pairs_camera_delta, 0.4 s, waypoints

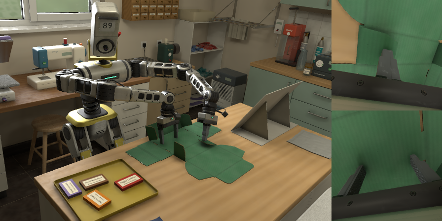R 16 138 1534, 5 96 28, -70 24 -68, 90. L 191 137 1527, -16 99 -4, -64 -14 -75, 0. Base. Camera 756, 8 -91 -40

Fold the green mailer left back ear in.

R: position x=-1 y=+12 z=+5 rotation rx=+0.4 ry=-0.3 rz=+0.1 grip=+1 | L: position x=+4 y=-3 z=+2 rotation rx=+0.1 ry=+0.0 rz=+0.0 | base forward=+0 left=+0 turn_left=+0.0
